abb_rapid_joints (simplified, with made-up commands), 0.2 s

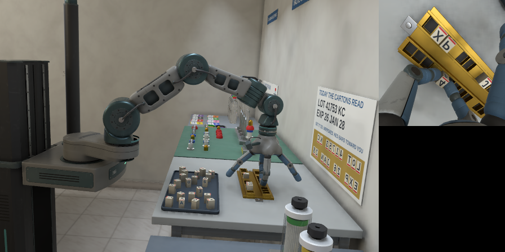R joints 20 -36 46 73 0 61 -79, 679 76 38, 0 0 -100, -8 100 0, 14, tips 0 -15 158, 118 0 142, 0 18 158, -118 0 142. Torso joints 587. Base. Camera 570 -1082 437, -13 97 -19, 99 14 5
MoveAbsJ [20.2,-36.5,45.9,72.8,0.3,61.3,-78.6], v10, fine, tool0;
g_MoveTo 14.1;
Set_thumb [0.0,-15.4,158.2];
Set_index [118.4,0.0,142.3];
Set_middle [0.0,17.8,158.2];
Set_ring [-118.4,0.0,142.3];
Set_torso [587.3];
Set_base [0.0,0.0,0.0];

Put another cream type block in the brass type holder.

MoveAbsJ [20.2,-36.3,45.3,72.6,0.3,62.1,-78.6], v30, fine, tool0;
g_MoveTo 21.6;
Set_thumb [0.0,-20.0,158.2];
Set_index [118.8,0.0,142.1];
Set_middle [0.0,21.7,158.2];
Set_ring [-118.8,0.0,142.1];
